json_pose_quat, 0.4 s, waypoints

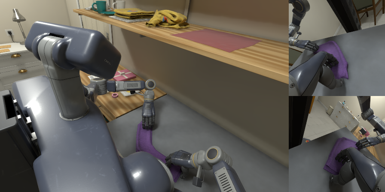R 340 -142 816, -2 6 -100, -24 97 7, 52, tips 15 14 124, 21 80 126, 4 80 125, -13 81 122, -27 83 109. L 428 177 817, -5 -5 -100, 68 73 -7, 52, tips 14 -14 124, 21 -80 125, 4 -81 125, -13 -81 122, -28 -83 109. Base. Camera -33 -331 1495, 54 62 -57, 77 -64 4
{"right": {"position": [0.340, -0.142, 0.816], "rotation": [0.004, 0.121, -0.992, -0.033], "gripper": 0.052, "thumb": [0.015, 0.014, 0.124], "index": [0.021, 0.080, 0.126], "middle": [0.004, 0.080, 0.125], "ring": [-0.013, 0.081, 0.122], "little": [-0.027, 0.083, 0.109]}, "left": {"position": [0.428, 0.177, 0.817], "rotation": [0.011, -0.366, -0.930, 0.034], "gripper": 0.052, "thumb": [0.014, -0.014, 0.124], "index": [0.021, -0.080, 0.125], "middle": [0.004, -0.081, 0.125], "ring": [-0.013, -0.081, 0.122], "little": [-0.028, -0.083, 0.109]}, "base": [0.000, 0.000, 0.000]}

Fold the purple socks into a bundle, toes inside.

{"right": {"position": [0.339, -0.137, 0.811], "rotation": [0.005, 0.121, -0.992, -0.039], "gripper": 0.035, "thumb": [0.015, 0.019, 0.124], "index": [0.021, 0.072, 0.126], "middle": [0.004, 0.073, 0.125], "ring": [-0.013, 0.073, 0.122], "little": [-0.027, 0.073, 0.109]}, "left": {"position": [0.426, 0.173, 0.812], "rotation": [0.014, -0.366, -0.930, 0.038], "gripper": 0.034, "thumb": [0.015, -0.018, 0.124], "index": [0.021, -0.073, 0.125], "middle": [0.004, -0.073, 0.125], "ring": [-0.013, -0.073, 0.122], "little": [-0.028, -0.073, 0.109]}}
